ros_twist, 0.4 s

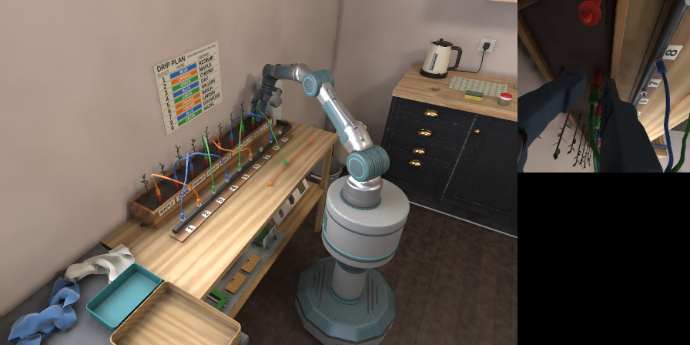R 596 -408 144, 21 40 -89, -85 53 3, 24. Base. Camera 170 1177 1001, 21 -78 -60, -97 -25 -1

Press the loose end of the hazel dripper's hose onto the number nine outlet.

twist: {linear: {x: -0.181, y: -0.010, z: 0.026}, angular: {x: 0.01, y: 0.23, z: -0.29}}
gripper: {position: 0.024}
cmd_vel: {linear: {x: 0.000, y: 0.000}, angular: {z: 0.000}}
